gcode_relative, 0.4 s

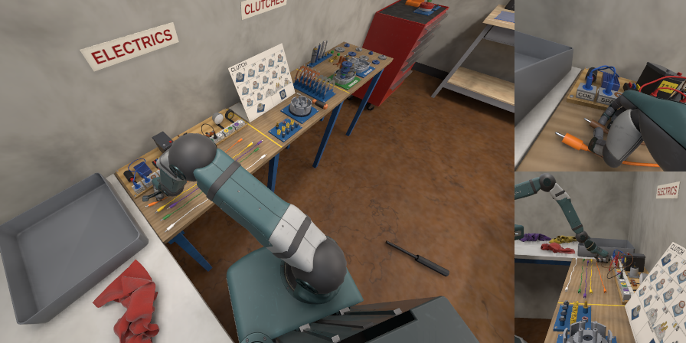R 558 445 845, -5 42 -91, 98 18 3, 0, tips 18 36 105, 19 56 106, 6 43 71. Base. Camera 9 151 1629, 56 -18 -81, -30 -95 0

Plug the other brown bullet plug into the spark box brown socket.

M100 (thumb) 0.3 1.0 -0.6
M100 (index) 0.1 -0.7 -0.2
M100 (middle) 0.1 0.1 -3.9
